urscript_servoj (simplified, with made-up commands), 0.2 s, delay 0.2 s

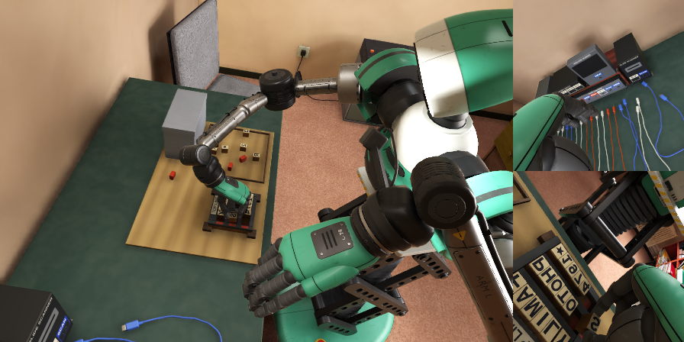R joints 72 28 -76 76 107 -100 -132, 436 -70 67, 3 26 -97, -100 9 -1, 7, tips 14 30 124, 15 61 126, 6 44 66, -9 40 58, -21 40 53. L joints 104 68 -53 109 84 -104 37, 438 301 449, 0 0 -100, -100 0 0, 96, tips 15 12 123, 21 -106 124, 4 -106 125, -13 -107 122, -28 -104 102. Torso joints 282. Base. Camera 583 498 902, -21 -64 -74, -98 18 12
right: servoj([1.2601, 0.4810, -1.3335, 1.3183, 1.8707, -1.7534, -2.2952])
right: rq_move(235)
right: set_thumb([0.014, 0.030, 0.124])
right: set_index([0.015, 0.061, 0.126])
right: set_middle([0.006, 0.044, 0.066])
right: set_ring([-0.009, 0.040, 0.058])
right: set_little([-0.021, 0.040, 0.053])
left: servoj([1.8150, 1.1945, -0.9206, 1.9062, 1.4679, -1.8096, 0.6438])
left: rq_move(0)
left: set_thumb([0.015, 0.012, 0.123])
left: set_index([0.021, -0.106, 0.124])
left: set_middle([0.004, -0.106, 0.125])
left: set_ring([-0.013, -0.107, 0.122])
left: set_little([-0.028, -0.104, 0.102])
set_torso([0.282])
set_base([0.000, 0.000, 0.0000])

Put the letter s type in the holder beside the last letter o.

right: servoj([1.2574, 0.4727, -1.3355, 1.3039, 1.8699, -1.7575, -2.3026])
right: rq_move(255)
right: set_thumb([0.016, 0.043, 0.121])
right: set_index([0.017, 0.050, 0.122])
right: set_middle([0.006, 0.045, 0.063])
right: set_ring([-0.010, 0.041, 0.057])
right: set_little([-0.021, 0.041, 0.052])
left: servoj([1.8158, 1.1934, -0.9204, 1.9054, 1.4676, -1.8103, 0.6438])
set_base([0.000, 0.000, 0.0001])
